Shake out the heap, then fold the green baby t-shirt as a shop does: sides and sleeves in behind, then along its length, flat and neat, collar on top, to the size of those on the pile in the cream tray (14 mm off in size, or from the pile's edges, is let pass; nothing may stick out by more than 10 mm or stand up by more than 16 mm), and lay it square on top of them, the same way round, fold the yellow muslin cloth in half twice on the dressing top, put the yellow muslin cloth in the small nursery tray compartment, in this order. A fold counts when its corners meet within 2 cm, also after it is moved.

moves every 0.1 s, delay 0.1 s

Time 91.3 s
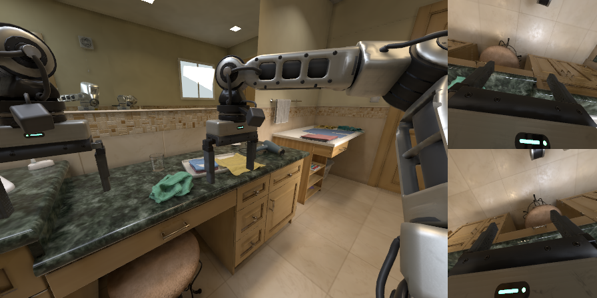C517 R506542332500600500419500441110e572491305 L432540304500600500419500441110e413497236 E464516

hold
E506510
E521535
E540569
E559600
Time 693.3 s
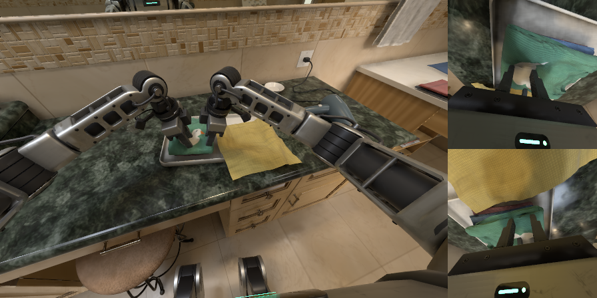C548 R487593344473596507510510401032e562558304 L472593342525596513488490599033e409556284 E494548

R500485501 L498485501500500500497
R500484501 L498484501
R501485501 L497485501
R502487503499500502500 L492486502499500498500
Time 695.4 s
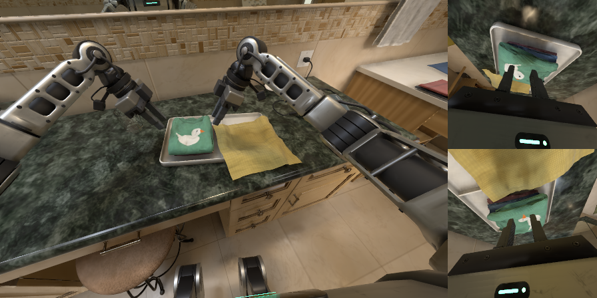C548 R491579353457590495512500401032e562551307 L452579349543590505489500599033e403550283 E494548

R486508511501501491500 L509508514500500509500
R486508510501500491500 L509508513500500509500
R487509509501500492500 L508508512499500508500
R490509508502500492500 L507509509499500508500
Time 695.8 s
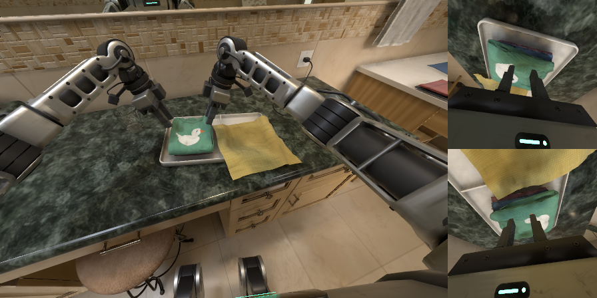C548 R485583358468595496512499401032e549546308 L457583354532595503489500599033e412547289 E494548

R492509506502500493500 L506509507499500507500
R494509503501500494500 L504510505500500507500
R496511501501500494500 L503510503500500506500
R498511501501500495500 L502511501500500505500
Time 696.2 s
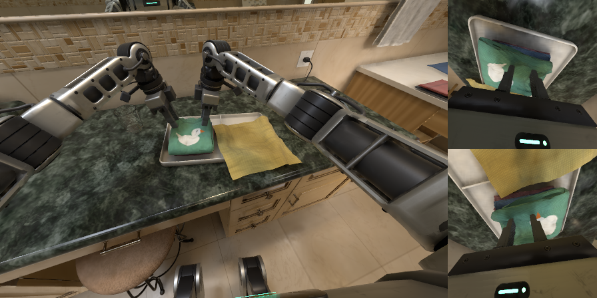C548 R482587359478598497512500401032e541543308 L459587357521598502489500599033e417546292 E494548

R499510501500500497500 L501510501500500503500
R500508501500500498500 L500509500500500502500
R500507500 L500507500
R500506500 L500506500500500500497
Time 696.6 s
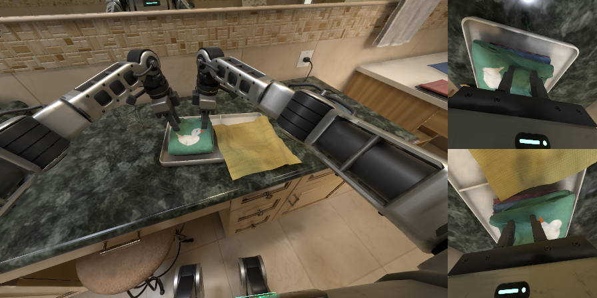C548 R482591360483598498512500401032e539543307 L459591357517598502489500599033e418547292 E494548

R500505500 L500505500
R499504500 L500504500
R499503500 L500503500
R500502500 L500502500
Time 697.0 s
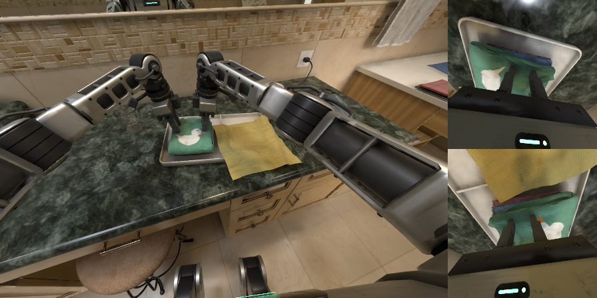C548 R482593360483598498512500401032e539544307 L459593357517598502489500599030e418548292 E494548

hold
L500500500500500500503
hold
hold
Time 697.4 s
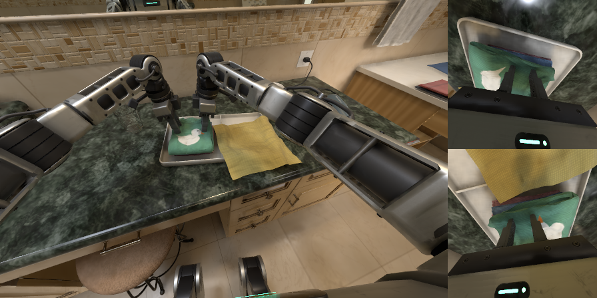C548 R482593360483598498512500401032e539544307 L459593357517598502489500599033e418548292 E494548

L500500500500500500497
hold
hold
hold
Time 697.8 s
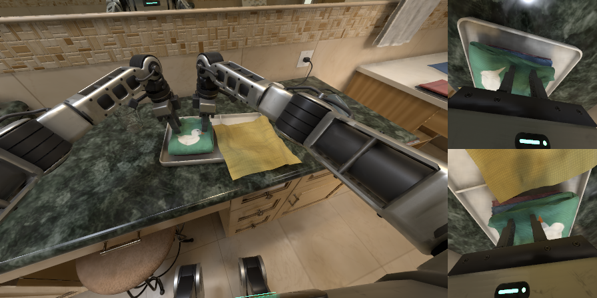C548 R482593360483598498512500401032e539544307 L459593357517598502489500599030e418548292 E494548

hold
R500502500 L500502500
R500503500 L500503500500500500503
R500504500 L500504500
R500503500 L500503500500500500497
L500502500
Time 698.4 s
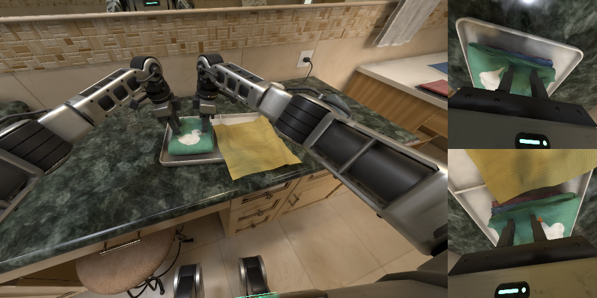C548 R482594360483598498512500401032e539545307 L459594357517598502489500599030e418548291 E494548

hold
hold
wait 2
R500501500 L500501500500500500503
R500502500 L500502500
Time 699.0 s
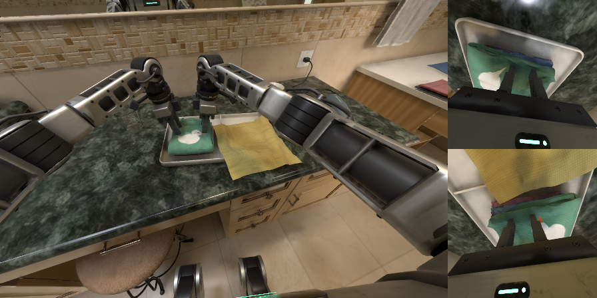C548 R482594360483598498512500401032e539545307 L459594357517598502489500599033e418548291 E494548

L500502500500500500497
R500502500
L500501500
R500501501 L500501501
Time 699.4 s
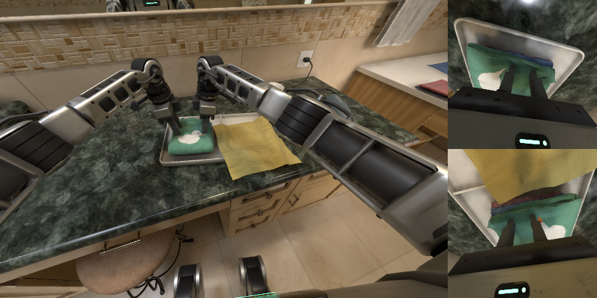C548 R482595360483598498512500401032e539545307 L459595357517598502489500599030e418549291 E494548

L500501502
R500500502 L500500502
R500500503 L500500502
R499500503 L500500503500500500503
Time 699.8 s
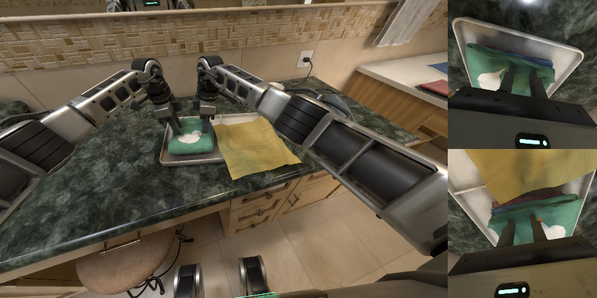C548 R482595361483598498512500401032e538544307 L459595358517598502489500599030e419548292 E494548

hold
R500500502 L500500502
R500500501 L499500501500500500497
hold
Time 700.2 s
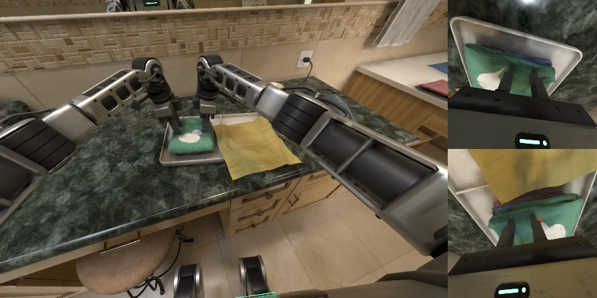C548 R482595361483598498512500401032e537544306 L459595359517598502489500599030e420548292 E494548

hold
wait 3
R500496500 L500496500500500500503
R500491500 L500491500
R500487500 L500487500
